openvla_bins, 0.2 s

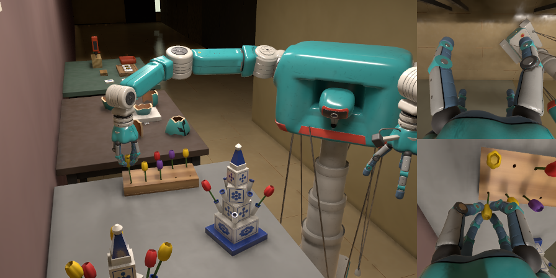R -259 70 1240, 1 92 40, 91 16 -39, 17, tips 0 -15 123, 16 0 123, 0 15 123, -14 0 123. L 433 89 871, 0 92 40, -89 -18 41, 126, tips 0 73 123, 73 0 123, 0 -73 123, -73 0 123. Base. Camera 679, 0 -92 -40

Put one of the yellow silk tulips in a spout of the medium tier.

147 118 111 122 130 124 4 128 128 128 128 128 128 128 128 128 128 128 128 128 128 128 128 128 128 255 128 128 128 128 128 128 128 128 128 128 128 128 128 128 128
